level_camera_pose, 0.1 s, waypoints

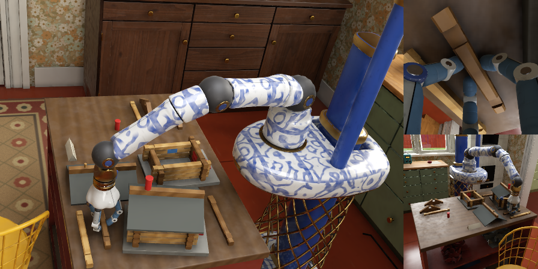R -116 1060 1006, 0 100 0, 76 0 -64, 21, tips 0 -17 146, 17 11 146, -16 8 145. Base. Camera 1077, 10 57 82, 99 -17 0
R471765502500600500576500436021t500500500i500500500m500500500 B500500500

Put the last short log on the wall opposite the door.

R471762502500600500576500435006t500503499i493494497m505502499 B501500500
